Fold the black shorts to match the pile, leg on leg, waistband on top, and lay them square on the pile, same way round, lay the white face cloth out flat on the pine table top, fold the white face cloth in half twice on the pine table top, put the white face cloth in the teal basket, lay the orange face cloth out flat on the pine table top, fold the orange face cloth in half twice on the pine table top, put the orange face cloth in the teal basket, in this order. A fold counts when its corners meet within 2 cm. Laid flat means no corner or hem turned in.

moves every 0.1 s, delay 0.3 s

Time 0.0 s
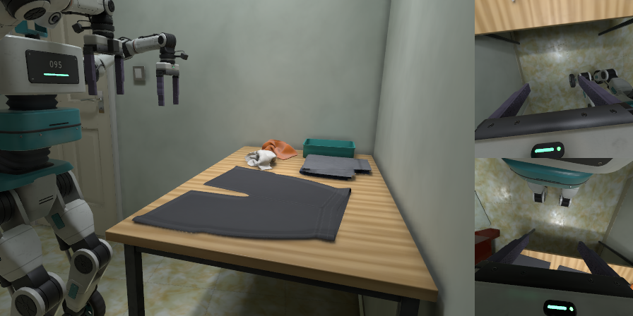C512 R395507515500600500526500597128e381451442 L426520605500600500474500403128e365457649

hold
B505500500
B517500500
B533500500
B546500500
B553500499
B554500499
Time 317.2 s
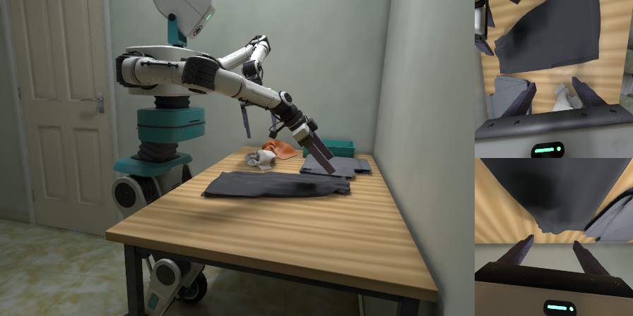C512 R580560505567575499524480595104e477492463 L527546561518596477403521511089e528451645

R480489488505510503500 L498504497495486505495e500502501
R480491488505511504500 L498504497495486505500
R480491488505511504500 L497504497496486506495
R479492489505510504500 L497505497496486506500
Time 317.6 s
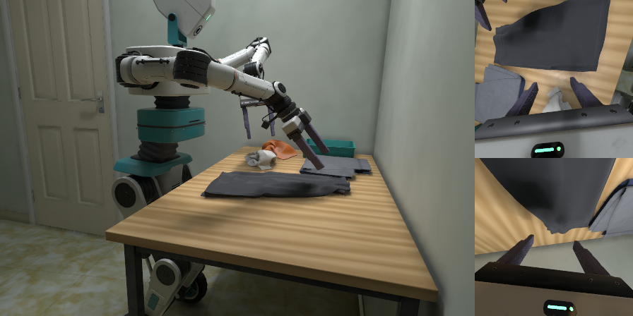C512 R571555500563578496539474588104e472488457 L526547560514596474401512489079e529453645

R479492488505510504500 L497504497496486505496
R479493488505510504500 L497505497496486505500
R479494489505510504500 L497505497495486506495
R479495490505510504500 L498505497495486506500
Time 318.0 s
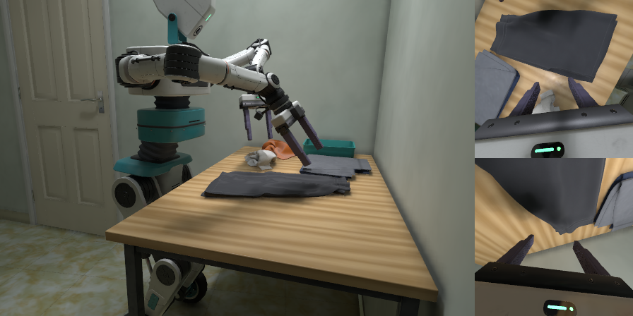C512 R562551495557582492554469578104e467486452 L525549558512595471405502468070e529455646

R479495489505510504500 L497505497496486506495e502504501
R478497488505510503500 L497505497496487505500e501502500
R477498489505511503500 L497505497496487505496
R478499490505511504500 L498505497496487506500
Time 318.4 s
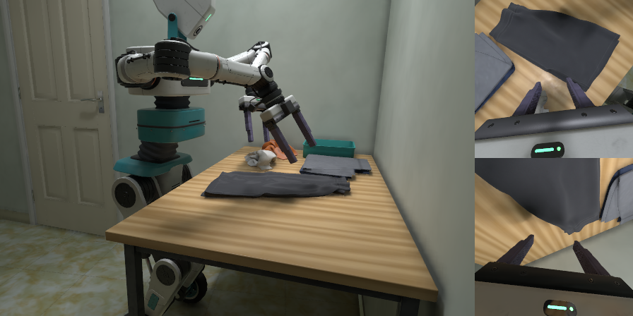C512 R553548490552585491567467567104e462484448 L523551557511594467415491448060e530458647

R478499490505512503500 L498505496496488506497
R477500490506513503500 L497506496496489505500
R476501490506514502500 L497506496497490505497
R476501490505515502500 L497506497497491506500
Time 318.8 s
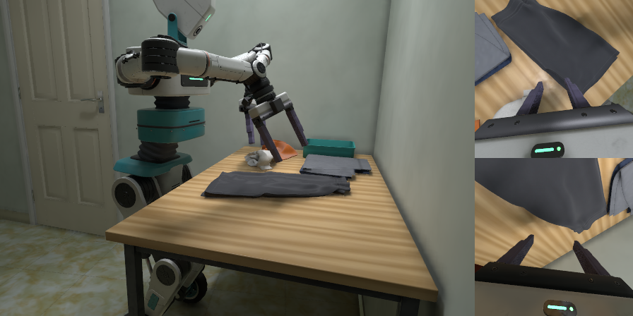C512 R543547485546588489578465552104e456483444 L522554556510593464428481433053e531460647

R477501490505515502500 L497506497497491506500
R476500491505515503500 L497507497497490506500
R475500491505514503500 L498507496496490505495
R475500491506514502500 L497507496496491505500
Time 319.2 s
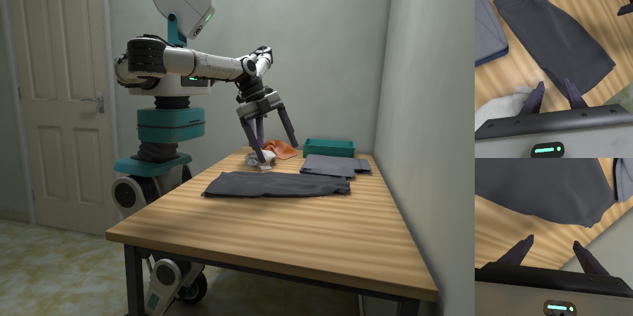C512 R532548481541590487588464530104e449484441 L521556554507592460441472424051e532463647

R475501491506515502500 L497507496497491506497
R474501491505515502500e481496494 L497508496497491506500
R474500491505514502500e482497496 L497508496497491505497
R474500491505514503500 L497508497497490505500e502508498
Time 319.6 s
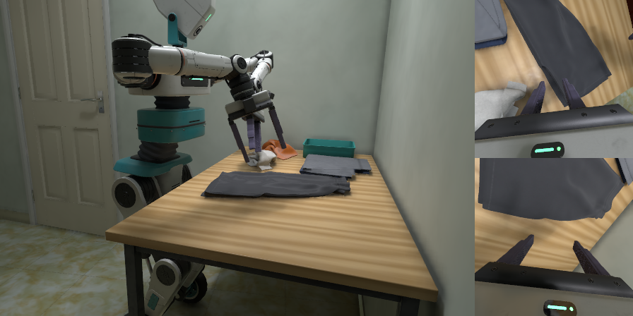C512 R521548477536592487593465507104e441484438 L520560552506590457455464418042e534468648

R474501491506515503500 L497508496497490506497
R473500492506515502500 L497508496497491506500
R473501492505514502500 L497508496497491505500
R476501493504513502500 L497508497497492505500
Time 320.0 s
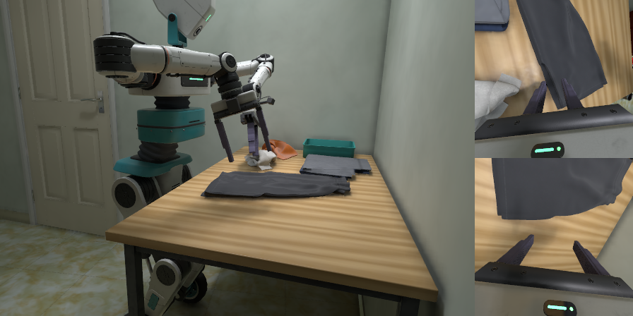C512 R510548473530595487593468483104e433484435 L518563551505589454471457415036e535472648

R480500494504511502500 L498507497497493504500
R485500496503508502500 L499505498498494503500
R489500497502505501500 L499503499499496502497
hold
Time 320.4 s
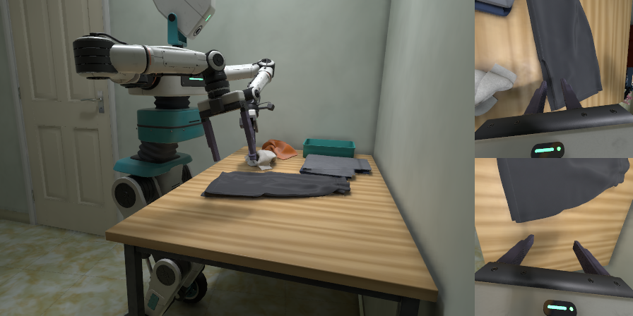C512 R499548470525596489588472462104e422485434 L517567549504587451486452414037e536477648

hold
R500501500 L500500500
hold
hold
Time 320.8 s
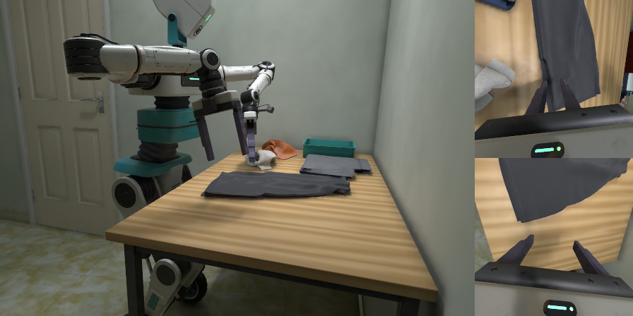C512 R495548469524597490586474456104e417485434 L517568549504586450491450414034e536480648

hold
L500501499
L499503499
L499504498499500501500
L500505498499501501500
R500499500500501500500 L500507498499501501500
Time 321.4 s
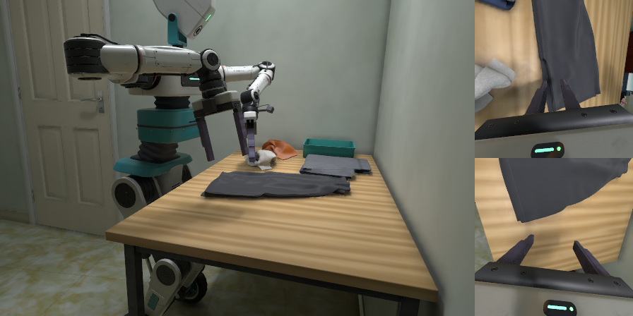C512 R495548469523597490586474456104e417485434 L517568549504586450491450414034e536480648

L499508497
R500500500 L499508497499500501500
L499508497499501501500
L499508497499501501500
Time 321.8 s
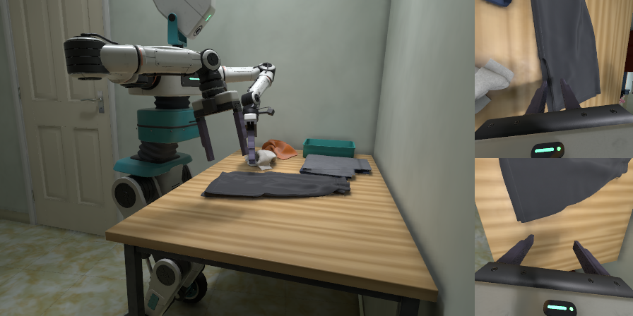C512 R495548469523597489586474455104e418485434 L516570548503586449491449415034e536482648

L499509496499500501500
L500508496499500501500
L500508497
L499507496
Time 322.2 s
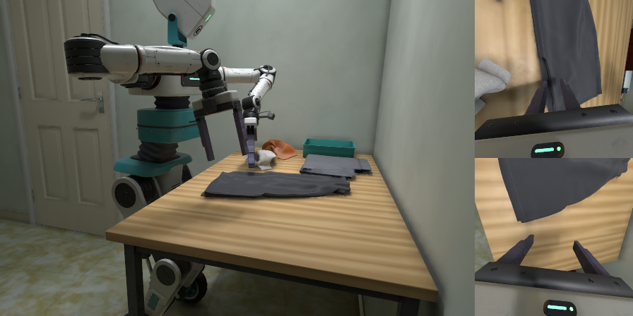C512 R495548469523597489586474455104e418485434 L516574546501585447491448415034e537485647

L499506495e502504492
L500504493e503500490
L499502492
L499501493
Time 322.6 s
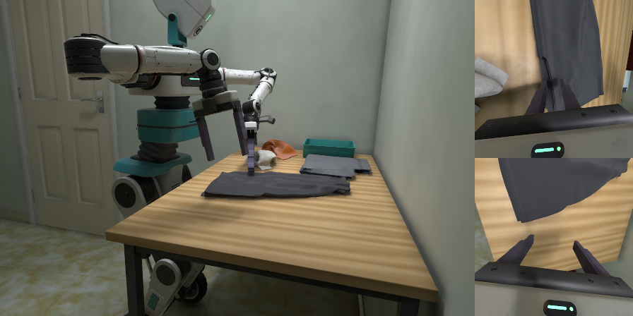C512 R495548469523597489586474455104e418485434 L516577545500585447491447416034e537488645

L500501494
L500500495
L499500497
hold
